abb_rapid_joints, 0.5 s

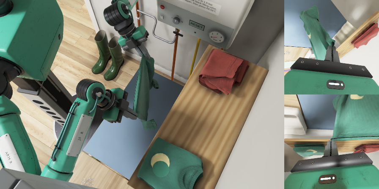R joints 68 51 -62 134 53 -98 72, 529 -209 1296, 57 0 -82, 0 100 1, 2. L joints 63 32 -60 130 46 -94 -2, 525 51 1294, 56 -30 -77, 83 21 52, 3. Torso joints 889. Base. Camera 671 -475 2142, -14 38 -91, 98 21 -6
T_ROB_R: MoveAbsJ [68.3,51.4,-61.5,134.1,53.4,-97.8,71.6], vmax, fine, tool0;
T_ROB_R: g_MoveTo 2.1;
T_ROB_L: MoveAbsJ [62.7,32.0,-59.5,130.5,46.4,-94.0,-2.3], vmax, fine, tool0;
T_ROB_L: g_MoveTo 2.6;
Set_torso [888.6];
Set_base [0.0,0.0,0.0];

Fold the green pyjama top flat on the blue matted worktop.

T_ROB_R: MoveAbsJ [69.6,47.3,-62.4,130.3,52.5,-98.1,69.9], vmax, fine, tool0;
T_ROB_R: g_MoveTo 0.0;
T_ROB_L: MoveAbsJ [62.3,33.1,-58.0,132.9,46.7,-97.7,3.1], vmax, fine, tool0;
T_ROB_L: g_MoveTo 0.0;
